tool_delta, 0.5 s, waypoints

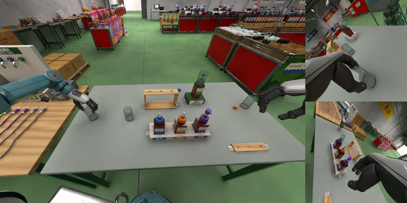R 379 247 204, 0 100 0, -68 0 73, 30, tips 15 24 124, 24 69 126, 6 69 126. L -380 462 398, -1 100 0, -100 -1 6, 47, tips 15 -14 124, 24 -76 126, 6 -76 125. Base. Head 12 45. Camera 1340, 0 70 71, 100 0 0

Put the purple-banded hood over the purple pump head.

Rt500500500i500500500m500500500 L500500491500500500483t500487498i499504499m500505499 B500500500
